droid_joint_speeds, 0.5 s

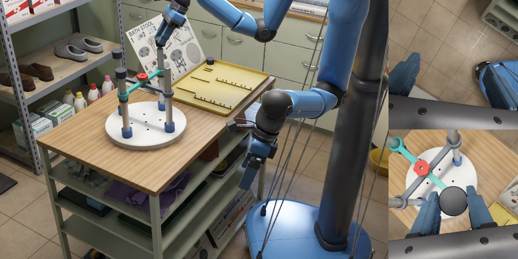R joints 8 14 113 12 -96 162, 592 -245 334, 53 13 -84, 24 -97 0, 39. L joints 44 -3 118 11 -101 124, 380 450 230, 30 4 -95, -24 -96 -12, 94. Torso joints 842. Base. Camera 595 1431 1047, -6 -83 -56, -100 8 -1

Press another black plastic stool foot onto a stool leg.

[-0.02, 0.01, -0.03, -0.02, 0.00, -0.01, 0.99, 0.00, 0.00, -0.01, 0.00, 0.00, 0.00, 0.00, 0.000, 0.000, 0.000, 0.000]
